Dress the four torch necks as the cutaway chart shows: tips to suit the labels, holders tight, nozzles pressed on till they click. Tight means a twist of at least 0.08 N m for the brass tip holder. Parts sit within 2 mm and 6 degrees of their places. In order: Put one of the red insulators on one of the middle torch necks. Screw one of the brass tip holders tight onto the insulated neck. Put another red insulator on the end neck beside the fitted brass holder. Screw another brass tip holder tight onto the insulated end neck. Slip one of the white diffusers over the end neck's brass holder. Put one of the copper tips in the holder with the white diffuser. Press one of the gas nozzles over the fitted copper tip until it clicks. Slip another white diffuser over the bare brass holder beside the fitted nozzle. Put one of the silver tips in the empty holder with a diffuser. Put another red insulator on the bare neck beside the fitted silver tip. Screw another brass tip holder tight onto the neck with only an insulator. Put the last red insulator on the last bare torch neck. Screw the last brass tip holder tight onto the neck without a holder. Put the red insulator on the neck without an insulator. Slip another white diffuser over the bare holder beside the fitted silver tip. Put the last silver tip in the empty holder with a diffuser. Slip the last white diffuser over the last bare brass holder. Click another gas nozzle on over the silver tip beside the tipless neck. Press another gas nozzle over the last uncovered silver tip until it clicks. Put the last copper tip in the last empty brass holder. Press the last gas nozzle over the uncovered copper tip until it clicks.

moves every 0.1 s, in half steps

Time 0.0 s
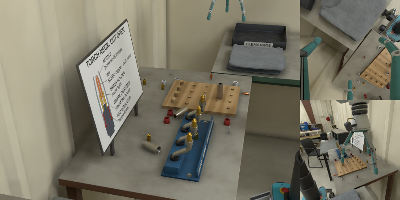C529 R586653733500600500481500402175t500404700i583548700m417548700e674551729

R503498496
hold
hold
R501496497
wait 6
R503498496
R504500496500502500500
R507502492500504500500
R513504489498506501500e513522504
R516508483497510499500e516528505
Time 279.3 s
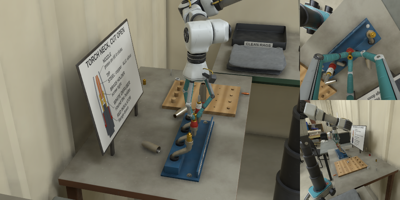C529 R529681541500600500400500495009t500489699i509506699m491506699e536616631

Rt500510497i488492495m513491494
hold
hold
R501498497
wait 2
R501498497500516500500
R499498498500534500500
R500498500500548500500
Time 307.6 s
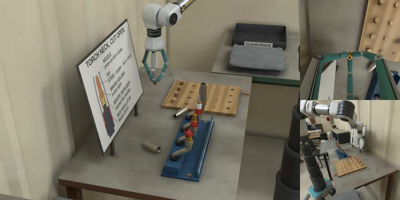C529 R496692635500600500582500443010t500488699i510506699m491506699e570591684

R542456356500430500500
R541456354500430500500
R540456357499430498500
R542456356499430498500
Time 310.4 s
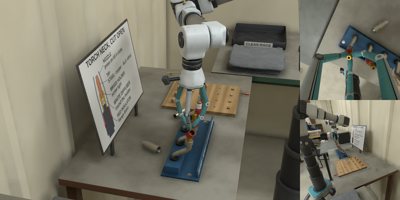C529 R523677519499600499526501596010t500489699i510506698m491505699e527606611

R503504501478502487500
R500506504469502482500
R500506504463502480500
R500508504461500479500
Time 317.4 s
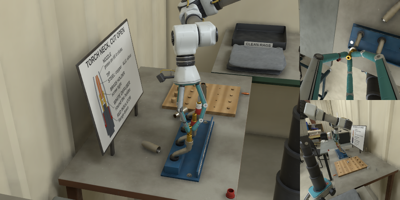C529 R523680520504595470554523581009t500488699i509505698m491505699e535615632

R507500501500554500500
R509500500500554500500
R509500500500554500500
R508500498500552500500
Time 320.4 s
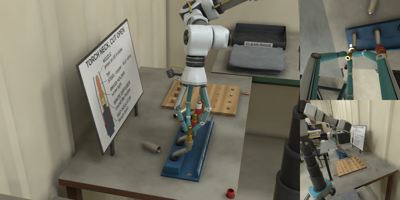C529 R523680520492596474581521555016t500483698i512507698m489506698e537620629

R496494488528428497500t500503500i497498500m502499500
R499494489529426499500t500505498i494497498m505497498
R500494491528424502500t500509497i490494497m509495497
R502494490528424506500i491494497m509495497
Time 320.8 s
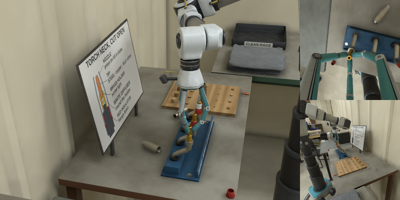C529 R523680519501599489549509587011t500487698i509507698m490505698e531612619

R502494490526428507500t500504499i494495498m507497498
R503496492521446505500i494494497
Rm507498498
Rt500504499i492493496m507497497
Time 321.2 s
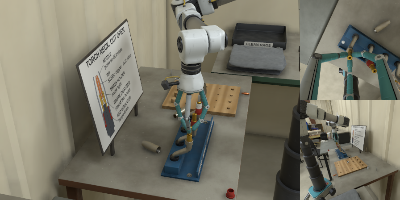C529 R523680519500600500523500597011t500487698i509507699m490505698e528608611

Ri493494497m507497498
Rt500503500
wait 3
R503496496t500504499i494493497
hold
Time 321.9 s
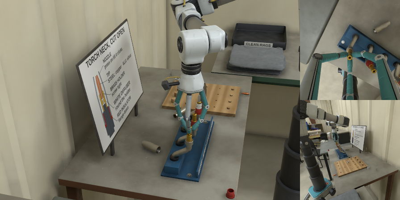C529 R523680519500600500522500598011t500487699i510506699m490505698e527607611

Rm507498498
R503496496t500503499
hold
Ri493493496m507497497
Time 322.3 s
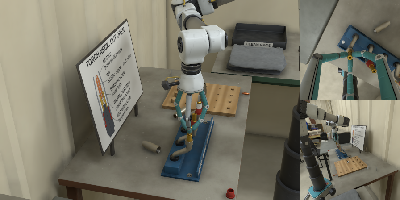C529 R523680519500600500522500598011t500487698i510506699m491506698e527607610

Rt500504499i491492496m508496497
Rt500505498i489492495m510495496
R503496496500526500500t500506497i488491494m511495495
R503496496500574500500t500506498
R503496496500620500500
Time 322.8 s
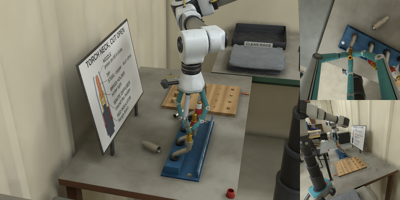C529 R523680519500600500541500591010t500488698i511505699m492507698e528608610

R502496499501648502500i487491494m509494496
R502496499501660502500i485494494m507492496
R502498499501664502500
R502498499501664502500e525554496
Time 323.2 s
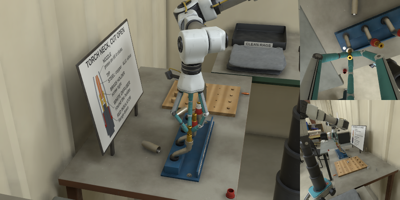C529 R523680519500600500596500529010t500488698i511504699m492507698e530614610

R502498499500664500500e516534496
R504498498500666500500i485496494m508491496e513524498
R504498498500666500500e503504501
R502496499500666500500e503504501
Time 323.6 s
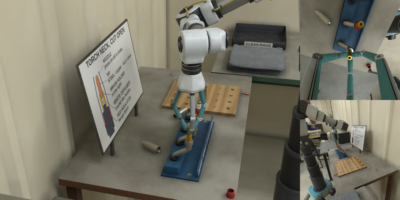C529 R523680519500600500583500444010t500487698i510505698m491506698e533619609

R502496499500666500500e498496501
R502496499500666500500e500502500
R502498499500666500500e498496501
R502498499500664500500e500502500
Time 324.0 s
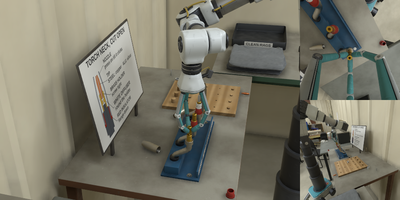C529 R523680519500600500508500400010t500487698i509505698m491506698e533619609

R502498499500664500500e498496501
R504498498500664500500e501502502
R504496500500666500500i487496495e503504501
R504498500500666500500e503504501
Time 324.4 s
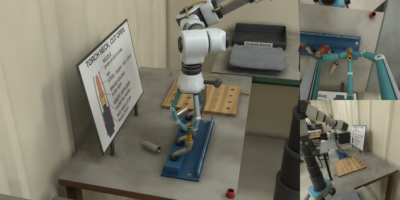C529 R523680519500600500427500431010t500488698i509506698m490506698e533620609

R504498500500666500500e503504501
R504498500500666500500e499498503
R504498500500666500500e501500502
R504498500500642500500t500503499i494497498m505496498e496492504
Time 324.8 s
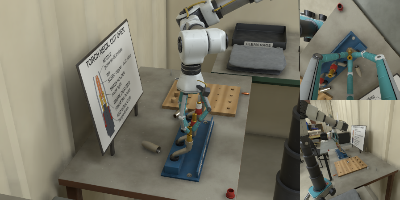C529 R523680519500600500401500513010t500488698i509507698m490506698e533620609

R504498500500602500500t500499500i500499500m500500501
R504498498500534500500i501500500m499500500
R504498498500456500500t500499500m499500500
R504498498500394500500i499500499e482462509
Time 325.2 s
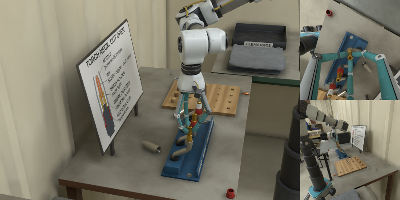C529 R523680519500600500404500528014t500486698i511507699m489507699e532619609

R504496498500356500500
R504498498500342500500
R504498498500338500500m501500499
R502498499500336500500
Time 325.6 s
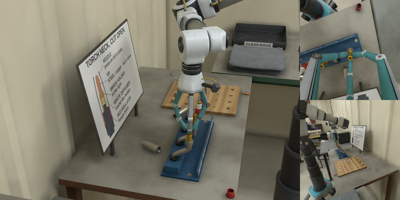C529 R523680519499600500415500447014t500486698i510507698m488507698e529612610

R502498499499334498500e483452506
R502498499501334497500
R502498499500334500500m501499500
R504498498500336500500
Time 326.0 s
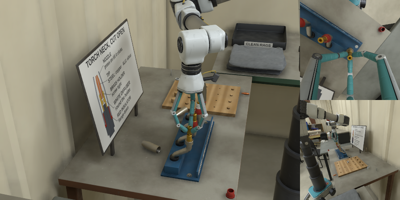C529 R523680519500600500488500401014t500486698i510507698m488507698e527605610

R504498498500336500500t500501500
R504496498500336500500m501500500
R504498498500334500500e489460501
R502498499500334500500
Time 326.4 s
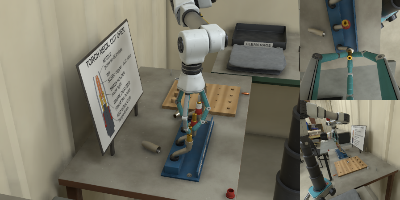C529 R523680519500600500570500428014t500486698i510507698m488507698e525599610

R502498499500334500500
R504498498500334500500
R503498496500334500500
R504498498500336500500t500497501i500498502m502499501e493464495
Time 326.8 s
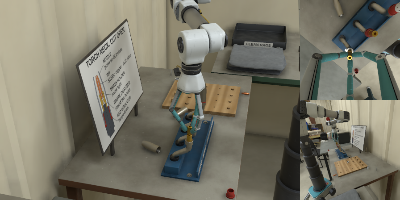C529 R523680519500600500600500510013t500486699i510507698m489507698e524594610

R502498499500336500500i504501502
R502496499500362500500m502498501
R502498499500408500500m504497500
R502498499i499499500m501500500
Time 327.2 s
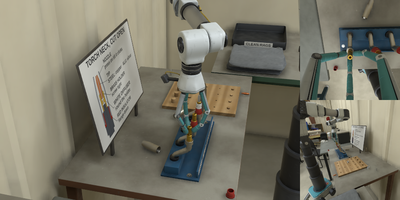C529 R523680519500600500570500571016t500484699i514508700m490505700e523589609

Rt500504499i493496498m506497498
Rt500509497i488493495m511495495
Rt500511496i486492494m514493493
Rt500506498i489493496m512494495
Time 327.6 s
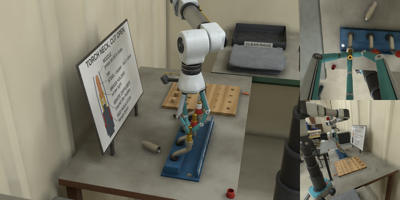C529 R523680519500600500567500574010t500488698i511506699m491504699e523589609

R502498499500526500500t500503499i491495497m510496496
R502498499500574500500
R502498499500618500500t500504499
R502498499501646502500i490495496m510495496
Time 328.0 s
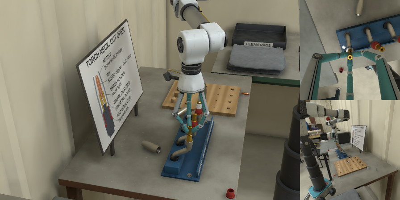C529 R523680519500600500591500543010t500487698i511506699m491505699e523591609

R502498499501658502500t500505499i489495496m510494496
R502498499501662502500t500506498i487494495m512493495e506528508
R503498501500664500500t500507498i486494495m513493495
R503498501500664500500
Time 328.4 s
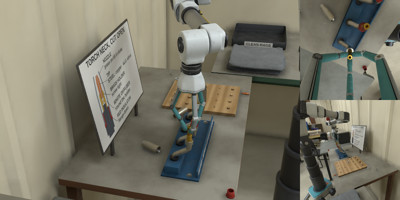C529 R523680519500600500591500458010t500488698i510506699m491504699e524596610

R503498501500664500500
R504498500500664500500e509532504
R504500500500664500500
R504500500500666500500
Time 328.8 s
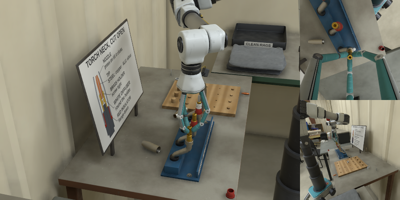C529 R523680519500600500525500403010t500488698i510506699m491504699e525601611

R504500500502666499500
R506498499502664499500e512538501
R506498499500664500500
R505500497500664500500
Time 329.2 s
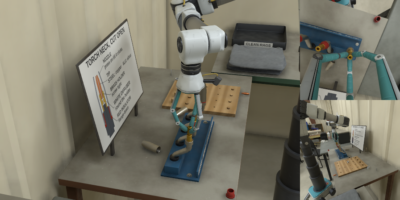C529 R523680519500600500440500420010t500488698i510507699m491505699e527607611

R505500497500664500500
R505500497500664500500e517542498
R505500497500664500500
R505498497500664500500
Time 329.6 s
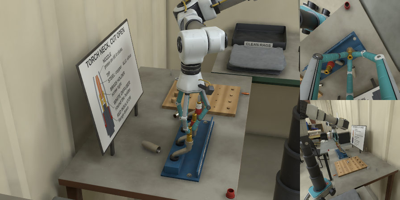C529 R523680519500600500401500485010t500488698i510506699m491504699e530614610

R504500496500664500500
R504500496500664500500e525548492
R504500496501642502500t500503499i493497498m507496498
R504498496501602502500t500500501i500499500m501500500
